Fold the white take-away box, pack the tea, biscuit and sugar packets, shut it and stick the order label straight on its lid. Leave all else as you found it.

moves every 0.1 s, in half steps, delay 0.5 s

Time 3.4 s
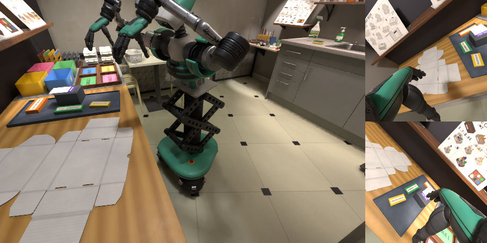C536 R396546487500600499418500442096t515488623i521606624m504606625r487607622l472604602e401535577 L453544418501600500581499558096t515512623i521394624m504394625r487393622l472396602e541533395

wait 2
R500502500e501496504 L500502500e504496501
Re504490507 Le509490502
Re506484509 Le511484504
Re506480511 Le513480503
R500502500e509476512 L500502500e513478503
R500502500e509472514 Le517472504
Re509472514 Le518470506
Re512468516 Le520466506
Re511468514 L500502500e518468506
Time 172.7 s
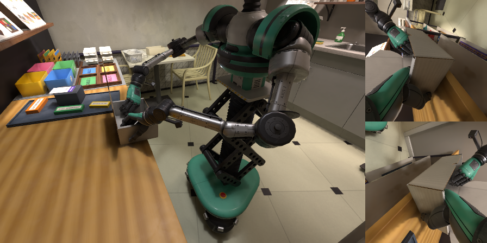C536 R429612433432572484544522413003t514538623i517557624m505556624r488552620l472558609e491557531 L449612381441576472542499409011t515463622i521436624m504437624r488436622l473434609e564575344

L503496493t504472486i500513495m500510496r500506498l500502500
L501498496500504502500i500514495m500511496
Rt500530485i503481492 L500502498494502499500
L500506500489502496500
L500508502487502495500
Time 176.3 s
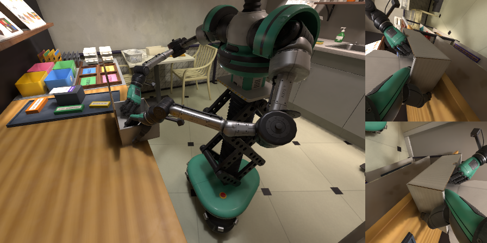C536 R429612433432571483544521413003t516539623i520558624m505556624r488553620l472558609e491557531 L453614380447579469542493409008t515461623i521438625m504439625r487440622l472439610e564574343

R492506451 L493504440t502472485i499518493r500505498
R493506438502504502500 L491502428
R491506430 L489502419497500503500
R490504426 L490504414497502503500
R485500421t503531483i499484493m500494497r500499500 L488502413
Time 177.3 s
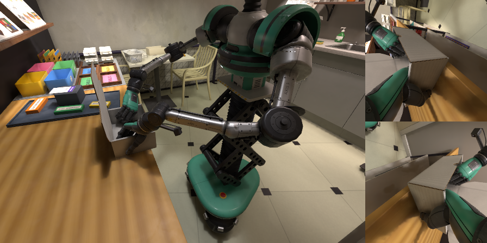C536 R430612415433573485543522412003t518539623i521558624m505556623r488552620l472558609e487560517 L450614362446575461538481410004t517458622i522438624m504440625r487442622l472441610e563570339

R495502478497502503500t500523489i500487495m500495498r500498499 L498502470t499478489i499515495m500509496r501503499
R492500490t499516494i499490497m500497499 Lt499484493i499511497m500506497
R491500498496502501500t500506498i499497499m500499500r500499500 L498502490501500504500t499494498i499504499m500502499r500501500
R492500502496502499500t500500499i499500500m500501500r501500500 Lt500500499i500499500m500499500r499500500
R493502504494504499500t500499500i500501500r500501500l500502500 L501502496503500503500t500501500i500499500r500499500l500498500
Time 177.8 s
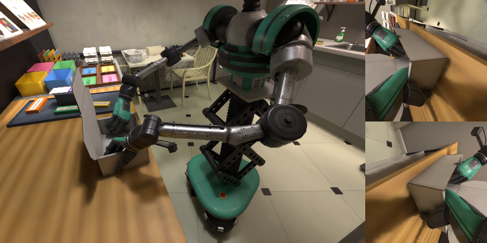C536 R426612396432572486542521412003t519540623i521559624m505557624r488553620l472558609e484561498 L447613343446575462538481409004t517458622i522439624m505440625r487443621l472441610e563566336

R492500502t500501500l500501500 Lt500499500l500499500
R492500502496502499500t500501500i500501500m500501500l500502500 L501502496t500499500m501500500r500499500l500498500
R495496503494500499500t500498500i500503500m500503500r500503500l500504500 L503498497503500503500t500502500i500497500m501497500r500497500l500497500
R506480509489500498500t498489500i500509500m500509500r500512500l500508500e498496527 L513480501507500505500t498511500i500491500m500494500r500491500l500492500
R520460516487500497500t497492500i500504500m500504500r500507500l500506500 L526458507512502508500t498510500i500494500m499498500r500495500l500495500
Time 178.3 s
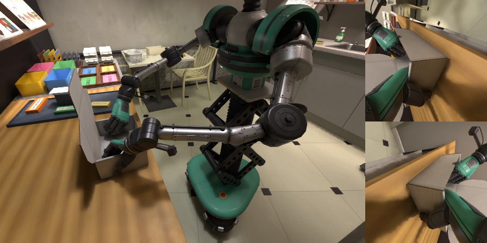C536 R425612394433572485541519411006t519538623i521560625m505558624r488554621l472558609e485561495 L446613341445575462538482409006t517460623i521438625m504439625r487442622l472441610e562565336

R530442518487500495500t497490501i500507500m500507501r500511500l500509500 L533442511514502507500t498511501i500492500m499495500r500493500l500492500
R537436519486500493500t498495501i500503500m500504501r500505500l500506500 L536436515514500507500i500497500
R539428518486500493500t499493501i500506501m500507501r500507500l500508500 L538428514513500505500t499508501i499495501m500493500r500493500l500493499
R540426524486504493500t499497500i500502500m500503500r500503501l500503500 L543428519513500503500t500504501i499498501m500497500r500496500l500497499
R535446550488520484500t499494500i500504500m500505500r500506501l500505500 L551458536515494493500t500506500i500496500m500495500r500494500l500494500
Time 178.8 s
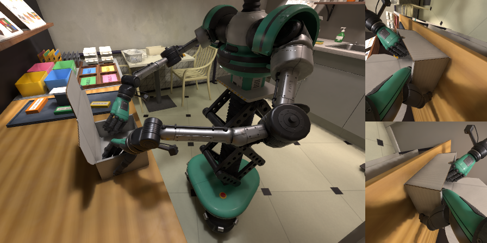C536 R425609394434572481539513409019t518532623i521567625m504565624r488563621l472565609e485561497 L448610341444575464539486409019t517466623i522431625m505435625r487436622l472434610e564565336

R529474578493536475500t500498500i501500500m500501500r500502500l500501500 L560496553517490482500t500503500i500500499m500498500r500498500l500497500
R525490591494546471500t500494500i500505500m500506500r500505500l500506500 L564516562516486478500t500506500i500496500m500494500r500495500l500494500e534480487
R524490593493550469500t500498500i500502500m500502500r500502500l500502500 L567518564515486476500t500503500i500499500m500498500r500498500l500498500
R522490593493550469500t500494500i500506500m500506500r500506500l500506500 L567520564517486476500t500506500i500496500m500494500r500494500l500495500
R522490595493550469500t500498500i500501500m500502500r500502500l500502500 L569520563517486474500t500502500i501500500m500498500r500498500l500499500
